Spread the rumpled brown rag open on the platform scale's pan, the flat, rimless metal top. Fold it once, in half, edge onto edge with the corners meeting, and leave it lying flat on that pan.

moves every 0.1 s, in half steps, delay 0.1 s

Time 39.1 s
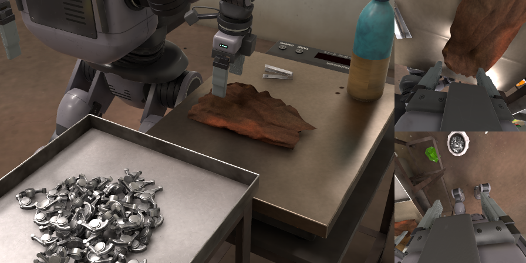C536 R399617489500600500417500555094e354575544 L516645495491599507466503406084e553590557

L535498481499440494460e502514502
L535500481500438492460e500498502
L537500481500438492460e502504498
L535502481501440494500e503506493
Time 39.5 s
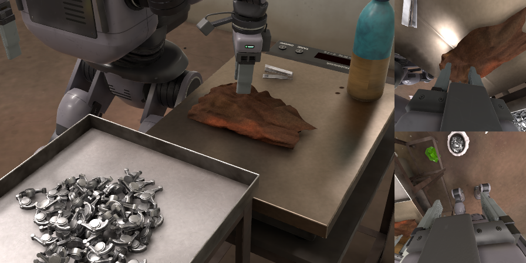C536 R399618489500600500417500555094e354575544 L524645491494600503511504401043e553592557

L533502481501440494500e501496494
L533510481501440494500e498486492
L533524483503444493500e500488490
L522542488501460496500
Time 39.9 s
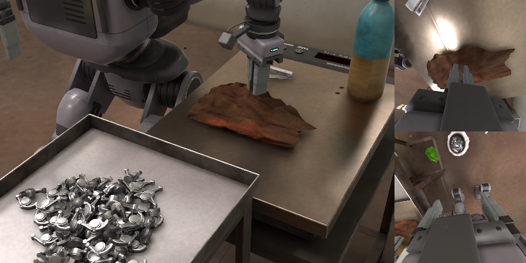C536 R399617489500600500417500555094e354574544 L531647487497600503552504415012e553591555

L511556494500480498500
L504552499
L500540500500500500540
L498522500500500500540
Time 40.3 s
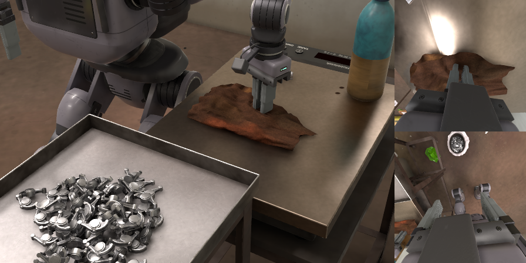C536 R399617489500600500417500555094e354574544 L532657487498600503560504420012e554591554

L497508505500500500540
L490502512500500500540
L485502519500500500540
L484502522500502500540
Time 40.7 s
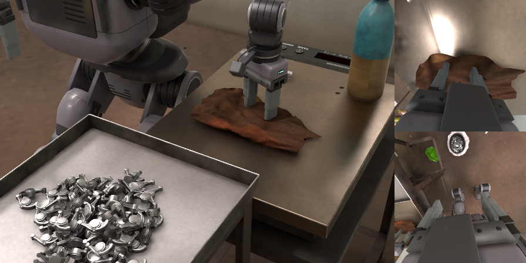C536 R399617489500600500417500555094e354574544 L531658489498600502560503420062e553591555

L482502524502502500532
L484502523
L484502523e497506517
L489502516e498506513
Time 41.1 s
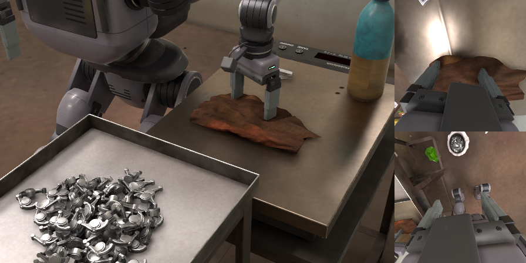C536 R399617489500600500417500555094e354574544 L527658493499600502560502420094e552591559

hold
hold
hold
L498486502
L498466500
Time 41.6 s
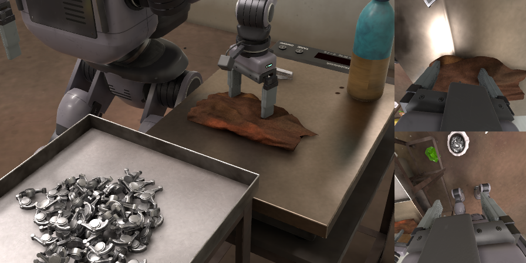C536 R399617489500600500417500555094e354574544 L527658494499600502560503420094e552591560

L500436498
L495412493e498486498
L481404477500500500500
L468410459498500500500
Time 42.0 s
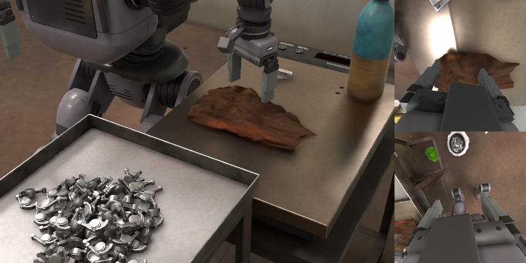C536 R399617489500600500417500555094e354574544 L526643493499600503560503420094e552587558

L459420447
L456426439498500498500
L453428438e494462416
L454432442498500498500e481450426
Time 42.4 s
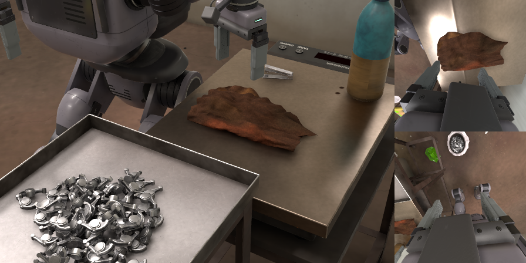C536 R399617489500600500417500555094e354574544 L518628483499600501560501420094e552582546

L465448456e476450452
L476466470e477456474
L489484484
hold
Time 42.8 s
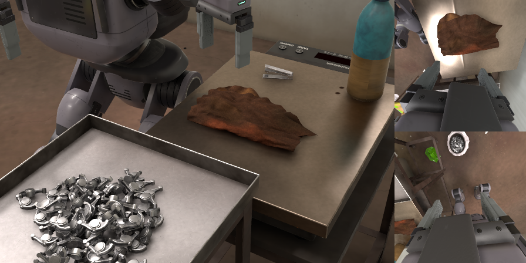C536 R399617489500600500417500555094e354575544 L511616474500600501560500420094e548572535

hold
hold
hold
L500500500
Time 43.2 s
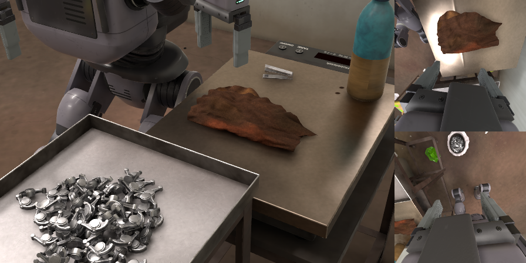C536 R399617489500600500417500555094e354574544 L510616473500600500560500420094e547571534

hold
hold
hold
hold
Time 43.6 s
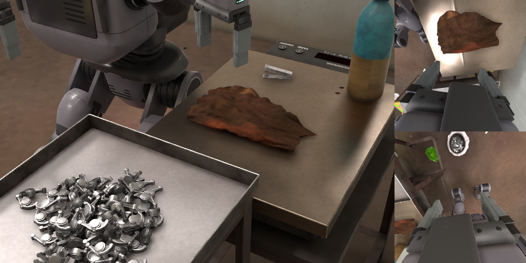C536 R399617489500600500417500555094e354575544 L510616473500600500560500420094e547571534

done
